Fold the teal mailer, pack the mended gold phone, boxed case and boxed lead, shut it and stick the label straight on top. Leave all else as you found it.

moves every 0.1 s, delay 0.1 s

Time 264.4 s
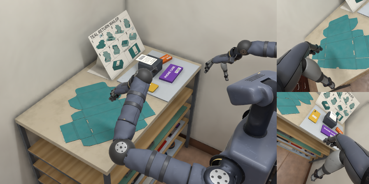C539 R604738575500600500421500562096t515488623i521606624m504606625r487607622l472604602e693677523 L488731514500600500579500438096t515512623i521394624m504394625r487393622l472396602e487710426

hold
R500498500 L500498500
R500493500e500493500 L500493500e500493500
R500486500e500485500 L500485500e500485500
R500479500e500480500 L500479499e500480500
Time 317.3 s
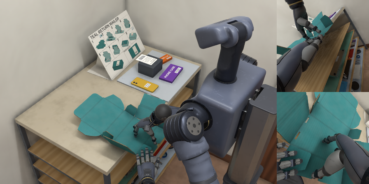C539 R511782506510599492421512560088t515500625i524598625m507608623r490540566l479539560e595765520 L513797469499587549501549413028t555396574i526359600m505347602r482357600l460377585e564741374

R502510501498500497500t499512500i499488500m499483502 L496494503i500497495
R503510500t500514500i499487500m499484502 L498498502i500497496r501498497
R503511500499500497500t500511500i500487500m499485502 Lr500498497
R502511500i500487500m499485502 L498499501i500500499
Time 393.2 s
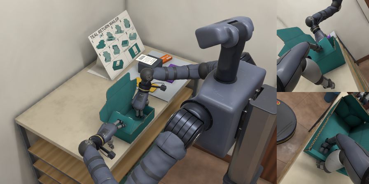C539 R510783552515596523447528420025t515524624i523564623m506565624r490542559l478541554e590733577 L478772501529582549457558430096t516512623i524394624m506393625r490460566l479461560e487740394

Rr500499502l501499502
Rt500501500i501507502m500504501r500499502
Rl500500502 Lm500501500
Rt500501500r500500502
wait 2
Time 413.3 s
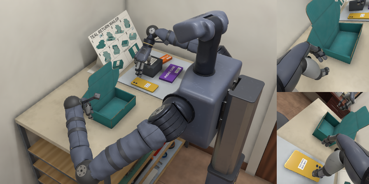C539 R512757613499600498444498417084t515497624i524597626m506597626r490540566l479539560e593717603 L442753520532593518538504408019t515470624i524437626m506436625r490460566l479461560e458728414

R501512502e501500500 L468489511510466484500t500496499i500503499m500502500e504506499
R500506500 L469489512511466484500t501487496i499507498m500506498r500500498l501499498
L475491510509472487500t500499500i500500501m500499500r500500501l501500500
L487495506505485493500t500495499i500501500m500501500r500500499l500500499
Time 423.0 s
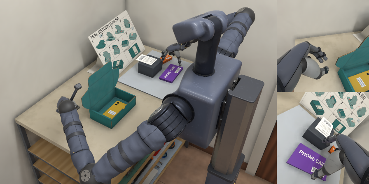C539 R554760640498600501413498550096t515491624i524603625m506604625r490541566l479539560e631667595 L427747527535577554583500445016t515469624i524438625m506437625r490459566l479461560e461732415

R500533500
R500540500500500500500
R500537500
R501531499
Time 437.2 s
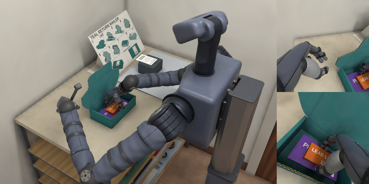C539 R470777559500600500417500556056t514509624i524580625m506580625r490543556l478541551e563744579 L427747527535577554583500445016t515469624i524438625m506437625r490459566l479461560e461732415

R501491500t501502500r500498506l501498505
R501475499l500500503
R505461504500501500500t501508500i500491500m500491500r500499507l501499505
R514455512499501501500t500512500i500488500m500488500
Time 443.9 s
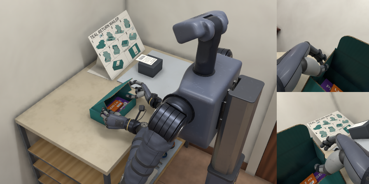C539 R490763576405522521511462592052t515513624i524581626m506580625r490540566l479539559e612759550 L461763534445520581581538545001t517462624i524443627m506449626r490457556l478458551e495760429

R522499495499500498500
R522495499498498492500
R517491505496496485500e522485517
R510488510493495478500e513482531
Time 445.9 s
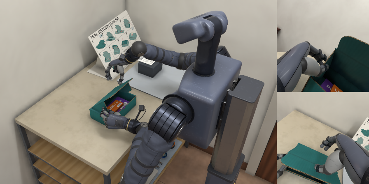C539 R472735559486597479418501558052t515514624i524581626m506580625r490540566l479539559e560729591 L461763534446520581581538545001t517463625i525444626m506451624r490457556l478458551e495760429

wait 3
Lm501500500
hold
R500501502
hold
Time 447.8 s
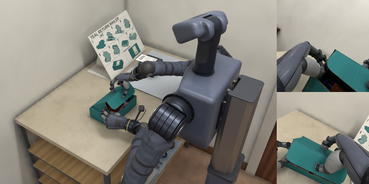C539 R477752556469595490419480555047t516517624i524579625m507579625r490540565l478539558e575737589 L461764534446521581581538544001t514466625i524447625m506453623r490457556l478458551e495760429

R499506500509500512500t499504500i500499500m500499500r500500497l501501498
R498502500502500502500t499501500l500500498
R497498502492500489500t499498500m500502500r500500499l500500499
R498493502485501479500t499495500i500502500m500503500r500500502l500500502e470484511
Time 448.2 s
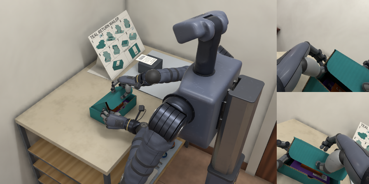C539 R477753556459591497422467553039t516522624i524576625m507576625r490540562l479540555e583741586 L461763535446521581581538544001t514466625i523446626m506453623r490457556l478458551e495760429

R498489501486500479500t499492500i500505500m500505500r500500504l500500502
R498487501489499484500t499493501m500504501 Lt497487496i499506498m500501500
R499491501494500491500t499495500l500500502 Lt499496499i500502499m500501500
Rt499497500r500500501 L502500499t500501500i500499500m500499500
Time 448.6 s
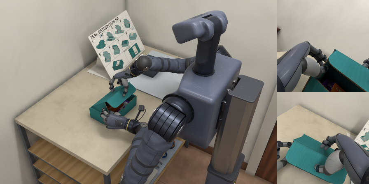C539 R477749556485597479417500556054t515512624i524581625m507582625r490540565l479540558e570734590 L461763534446521581581538544002t515466625i524446626m506453623r490457556l478458551e495760429

Lt500502500i500498500m500498500
Rl500499501 Lt499503500i500497500m500496500
R500500500 Lt499504500i500496500m500495500
Lt500507499i500489499m500486501r500502504l500502504
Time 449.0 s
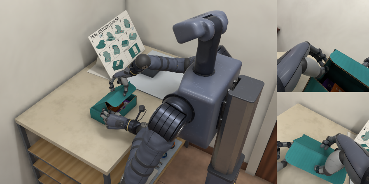C539 R477749556486597479418500557056t515511624i524581625m507582625r490540566l478539559e569734590 L462763534446522582581538544009t514470625i524443626m506449623r490457556l478458551e495760428

Rt500501500 Lt500503500i500490500m500487502r500501503l500501503
Lt501501500i500494500m500490502r500502507l501502506
Lt500499500m500495501r500500504l501500503
Rt500502501 Lr500500504l500500503
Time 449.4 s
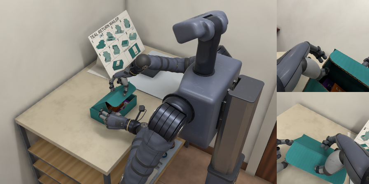C539 R477749556486597479418500557056t515511624i524581625m507582625r490540566l478539559e569734590 L462763534446522582581538543023t515473625i524434625m506436625r490459561l478460556e495760428

Lr500500502l500500502
L502500498r500500502
Rt500502500 L510501488
L516501478499500499500r500501501l501500501
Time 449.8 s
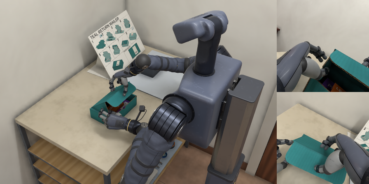C539 R477749556486597479418500557055t515511625i524581625m507582625r490540566l478539559e569734590 L463764532446522582581538543023t515472625i524434625m506434625r490459565l478460558e496760426

L512498473494504497500r500501501
Rt500502499 L503494473487508494500
Rt500502499 L490490475479513490500r500500501l500501501e471477459
L480486479473517488500e455465462
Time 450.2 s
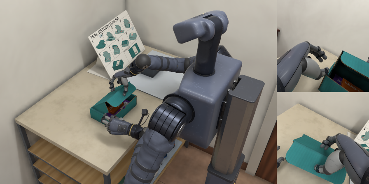C539 R478749556486597479418500557054t515512624i524581625m507582625r490540566l478539559e569734590 L466762521458542581589537527023t515472625i524434625m506434625r490460566l479461559e491755411

L473487489471523493500e445453470
L468492501471529499500e443445479
L462498512473534506500e445441490
L459501521475537511500e450442502
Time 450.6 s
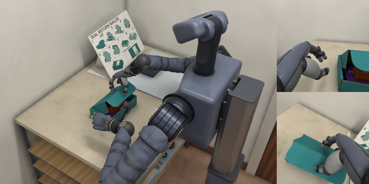C539 R477749556486597479418500557054t515513624i524581625m507582625r490540566l478539559e569734590 L453760520490575566590536474023t515472625i524434625m506434625r490460566l479461560e467733402

L460502523479535511500e458447512
L465501521483531510500e464451520
L469502520485529510500
L475502518489525510500
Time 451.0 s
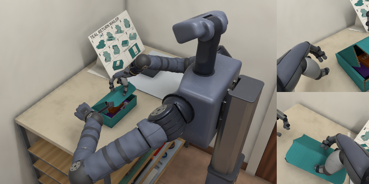C539 R477749556486597479418500557054t515513624i524581625m507582625r490540566l478539559e569734590 L441761527503588547563535431023t515472625i524434625m506434625r490460566l479461560e454717406

L483502516493520509500
Rt499501501 L489504515495518508500
L491504515495517508500
L492504515496517508500
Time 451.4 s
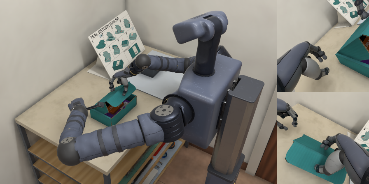C539 R477749556486597479418500557053t515513625i524581625m507582625r490540566l478539559e569734590 L434763533503593536534533412023t515472625i524434625m506434625r490460566l479461560e446700418

Rt499500500 L495505518498520510500
L497505521501523513500e499457557
L499506522502525514500e504475553
L503510525503530515500e507496546
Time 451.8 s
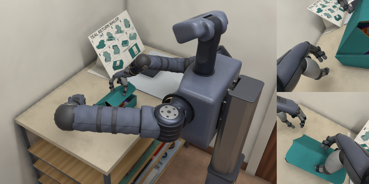C539 R477749556486597479418500557054t515513625i524581625m507582625r490540566l478539559e569734590 L432765543498594535494535406023t515472625i524434625m506434625r490460566l479461560e443679444

Rt500500499 L506512532505538519500e508519545
Rt500499499e500500500 L510515535506538519500e511533541
L514516533505531515500e513534535
L519516527503520510500e512530526
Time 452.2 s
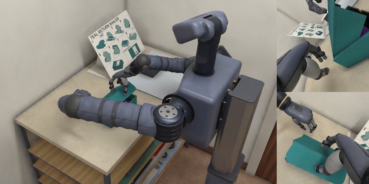C539 R477749556486597479418500557055t514512624i524581625m507582625r490540566l478539559e569734590 L434770556494590543445533424023t515472625i524434625m506434625r490460566l479461560e446686458

L524516522e509524516
L520511515e505515509
Rt500500501 L510505507
hold
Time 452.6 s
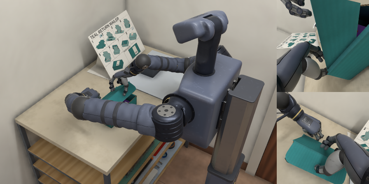C539 R477749556486597479418500557055t515512624i524581625m507582625r490540566l478539559e569734590 L443776564494589545434530432023t515472625i524434625m506434625r490460566l479461560e450696467

Rt500501501 L500500500
hold
Rt500501500
R500502500501500502500t500504500i500497500m500496500
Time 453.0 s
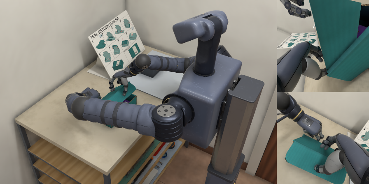C539 R477749556486597479418500557054t515512625i524581625m507582625r490540566l478539559e569734590 L443776564494589545434531431023t515472625i524434625m506434625r490460566l479461560e450696467

R503511499508501512500t500504499i500498500m500498499
R506520499516503523500t501509499i500496500m500496499r500500497l501501498
R506520498520502528500t501514498i500494500m499494499l501501497
R504516498521501528500t500508499i500496500m500496500r500500497e541519484
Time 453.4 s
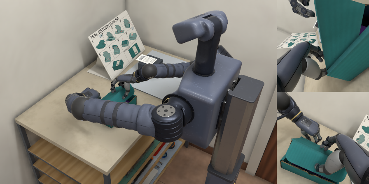C539 R478754556464593494422474556047t516516624i524578625m507578625r490540564l479539558e578738588 L443776564494589545434531431023t515472625i524434625m506434625r490460566l479461560e450696467

R503515497518500524500t499503500i500499500m500499500r500500497l500500498
R503516497514500519500t498499500l500500498
R504517497511500515500t499499500r500501498
R505516496509500513500
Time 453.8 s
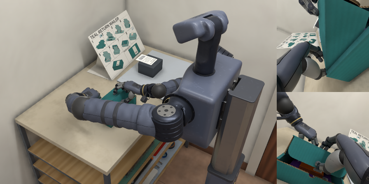C539 R479759555435574515438436545040t516521624i524576625m506576625r490540561l479540555e595747580 L443776564494589545434531431023t515472625i523434625m506434625r490460566l479461560e450696467

R505516496507499510500t499505500i500496500m500496500
R504516496505499506500t499504500i500496500 Li501500500
R503511497500500500500t500502500i500499500m500498500
R503505497495501494500t500501500m500499500
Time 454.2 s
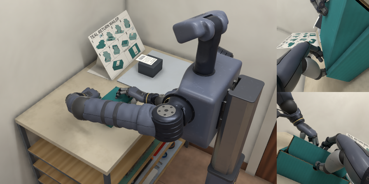C539 R481765554429568519443429541041t516520624i524575626m506576625r490541561l479540555e599749576 L443776565494589545434531431023t515472625i524434625m506434625r490460566l479461560e450696467

R503501498492500490500t500500499i500501500m500501500
R503501497492500488500t500501499m500499499e492494510
R504505497493500490500t500498500i500501500m500499499
R504511497496500494500t500498500i500501499m500499499
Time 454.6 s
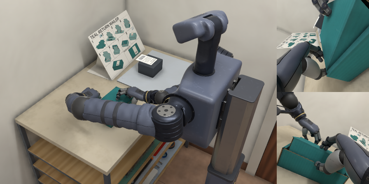C539 R482765553439578513435441547043t516521623i524577626m507580625r490541561l479540555e598748578 L443776564494589545434531431023t515472625i524434625m506434625r490460566l479461560e450696467

R504513497497500496500t500492501i500506500m500503500r500500502l500500501
R503514497497500496500t499495501i500502500m499500500l500500502 Li499500500
R503515498497500496500t499493501i500504500m499503500
R502515498498500497500r500500502l500500502
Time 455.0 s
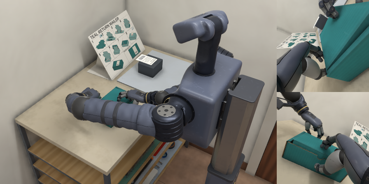C539 R484772551444583508431448550054t516514624i524581625m506585625r490541562l479540557e598748578 L443776564494589545434531431023t515472625i523434625m506434625r490460566l479461560e450696467

R502511499498500498500r500499503l500500502
R501504500499500499500t500498500r499500502
Rm500496501r499500502l500500501
R499503501m499495501r500500501 Li501500500
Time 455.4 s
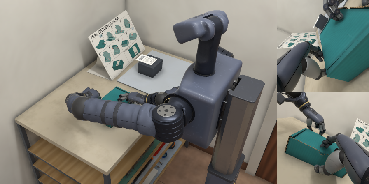C539 R485774551445583508430449550060t515511625i524583625m507589625r490540565l478540559e598748577 L443776564494589545434531431023t515472625i523434625m506434625r490460566l479461560e450696467

R499502501t500501500i500498500m499497501l501499501
R502484508496503492500t500505500i500495500m499490501e490493512 L497492500500501500500
R506460517492506482500i500495500m500488500e475484524 L493482500500502500500
R509449529490505476500i500495500m500489500e471481526 L490476498499501500500
R511454540490502473500t500504500i500496500e473475527 L491476495497500499500t500501500i500499500m500499500
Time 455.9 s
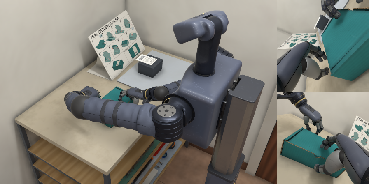C539 R487764556460592504426465557049t515515625i524578625m506579625r490540566l479539559e591743584 L441771564495589545433531432023t515472625i524434625m506434625r490460566l479461560e449692466

R510463554490499472500 L495478485493498498500t500504500i500496500m500496500e494475490
R509471567490496472500t500503499m500498499e489474523 L499481474488496497500e492471482
R509478573491496475500t499500500m500500499e491461527 L501484465483494496500e493467479
R509483573491496478500t500501500 L502485461481492496500e495466480
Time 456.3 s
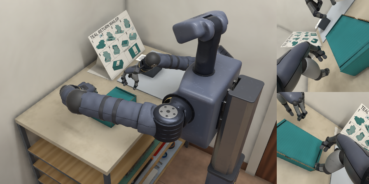C539 R493750580500599490418506557041t515518624i524575625m506574625r490540566l479539559e584729596 L440762556496594533437523426030t514476625i524431625m506431625r490460566l479461560e447679460

R510485576493498481500m500501500 L503486459480492496500e498466481
R510489575494498485500t500501500m500500501 L504487460480492495500e500470484
R511492575496498489500 L503490470485494496500e500481488
R511495575498498492500 L501496485492497498500e500493494
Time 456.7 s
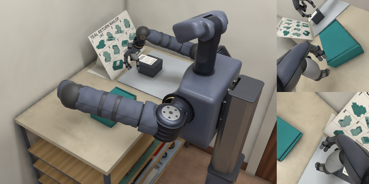C539 R497745608524595481421531553042t515519624i524575625m506575625r490540566l479539559e581718602 L441757539500600508446507416031t514476625i524430625m506430625r490460566l479461560e446669453

R511498572 L500499496
R511503567500500499500
R508512550
R504523528502500500500
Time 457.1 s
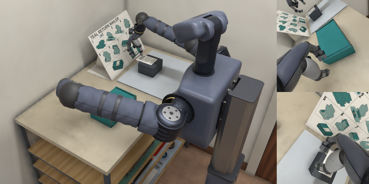C539 R502744639531592478423538550041t515519624i524575625m506575626r490540566l479539559e575710605 L441756535501600501449502414031t514476625i524430625m506430625r490460566l479461560e446667452

R501521511
hold
R499502500
hold
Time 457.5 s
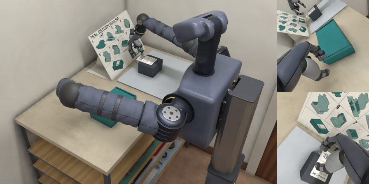C539 R503750647531593479423538551041t515519624i524575625m506575626r490540566l479539559e573711604 L441756535501600501449502414031t514476625i524430625m506430625r490460566l479461560e446667452

hold
R500511500
R500525500
R500534499
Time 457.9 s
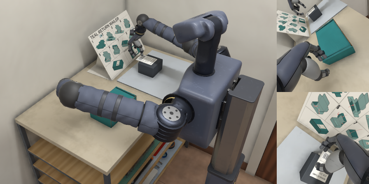C539 R503752647531593480423537551041t515519624i524575625m506575626r490540566l479539559e573712604 L441756535501600501449502414031t514476625i524430625m506430625r490460566l479461560e446667452

R500535500
R506524509
R514510520
R518501528
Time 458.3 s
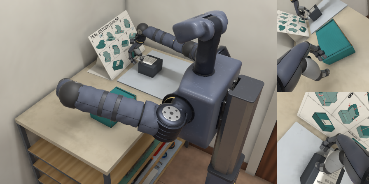C539 R505766650532593479423538551041t515519624i524575625m506575626r490540566l479539559e573716602 L441756536501600501449502414031t514476625i524430625m506430625r490460566l479461560e446667452

R519499528t500502500i500499500m500498500
R513495520t500505500i499500500m500494500
R504490509i500501500
R499489502t500504500i500501500m500494500
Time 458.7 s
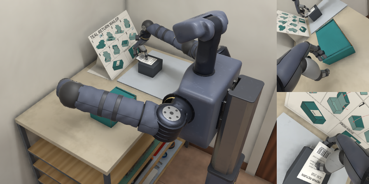C539 R511765660531593479423538551036t515521624i523575625m506571626r490540566l479539559e571712603 L441756536501600501449502414031t514476625i524430625m506430625r490460566l479461560e446667452

R499491500t500504500m500494500
R500495500t500504500m500494500
R501496500t500504500m500494500
R500497500t500504500m500494500
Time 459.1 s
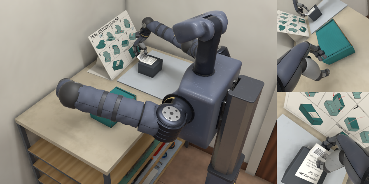C539 R510762660531593480423537551030t515525624i524576625m506565626r490540566l479539559e571711604 L441756535501600501449502414031t514476625i524430625m506430625r490460566l479461560e446667452

R498498500499500499500t500504500m500494500
R498500501t500504500m500494499
R497500501t500504500m500494499
R498500501500500499500t500504500m500494500
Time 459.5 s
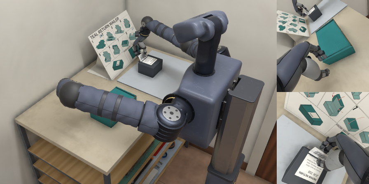C539 R510761660532592479423539551020t515531624i524576625m506557625r490540566l479539559e569710603 L441756535501600501449502414031t514476625i524430625m506430625r490460566l479461560e446667452

R498500502499500499500t500504500m500495500
R498500502499500499500t499504500
R497500501t499504500
R498500500500500499500t500504500
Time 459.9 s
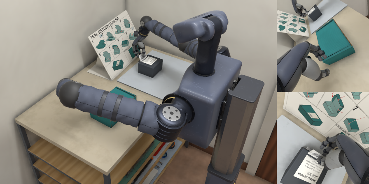C539 R509761661534592478423540550013t515536625i524576625m506551625r490540566l479539559e566708603 L441756536501600501449502414031t514476625i524430625m506430625r490460566l479461560e446667452

Rt500505500
Rt500502499i500499500m500499499
Rt501506497i500497499m500496498r500500499l500501499
Rt501510495i499494499m499494497r500500497l500500497
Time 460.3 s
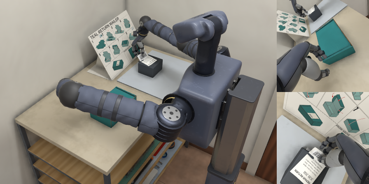C539 R509761661534591478424541550009t515539625i524575625m506551625r490540566l479539559e565708603 L441756536501600501449502414031t514476625i524430625m506430625r490460566l479461560e446667452

Rt501512495i499494499m499494497
Rt501509497m499494497r500500497l501500497
Rt500504499i500500501m500495498r500500497
Rt499499501i501503501m500497499r500500497l501501498
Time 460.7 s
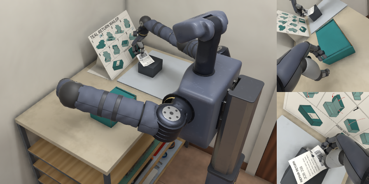C539 R509761661534591478424541550001t516543622i523569624m506550625r490540563l479539556e565708603 L441756535501600501449502414031t514476625i524430625m506430625r490460566l479461560e446667452

Rt498498501r500500497l500500498
Rt498501500i500501500m500496498l500501498
Rr499501498
R502498498t498503499i500499500l500501499
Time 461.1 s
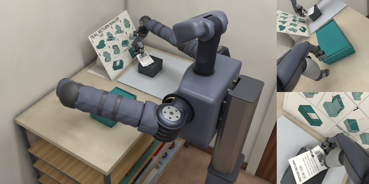C539 R509761661534591478424541550004t516542623i523572625m506549625r491540559l479540553e565708603 L441756535501600501449502414031t514476625i524430625m506430625r490460566l479461560e446667452

R506492496l500501499
R510486494r500501499
R513480492i500499500m499496498
R514476491t498504499r500501499l500500499
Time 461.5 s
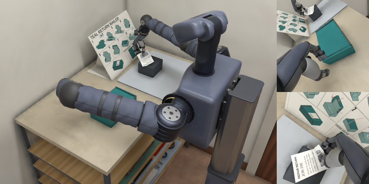C539 R511757659534591478424541550003t516542623i523571625m506549625r490541558l478541552e572709604 L441756536501600501449502414031t514476625i524430625m506430625r490460566l479461560e446667452

R515471490t499505499i500498500m499495498r500501499
R515466490t499506498e522490506
R512463492t499507497i500498499m500493497r500501499
R508462495t499509496i500498499m500493496l500501499
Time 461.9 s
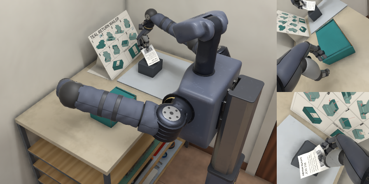C539 R517746655534591478424540550001t516543623i523569625m505549625r490542557l478541552e580707606 L441756536501600501449502414031t514476625i524430625m506430625r490460566l479461560e446667452

R504462496t501511496i500497499m500495497
R503467497
R501482499
Rt498505498
